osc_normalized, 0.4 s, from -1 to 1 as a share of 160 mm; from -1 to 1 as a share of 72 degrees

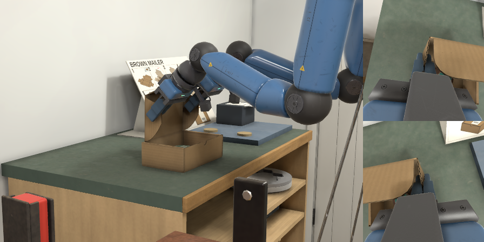R 574 -97 146, 70 -3 -72, -4 -100 0, 7. L 582 98 145, 69 -4 -72, -5 -100 0, 7. Base. Camera -188 1291 371, 49 -86 -17, -87 -50 1

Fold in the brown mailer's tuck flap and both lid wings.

[-0.103, 0.026, -0.063, 0.002, -0.192, -0.113, 1.00, -0.106, -0.016, -0.066, -0.020, -0.195, 0.114, 1.00, 0.000, 0.000, 0.000]
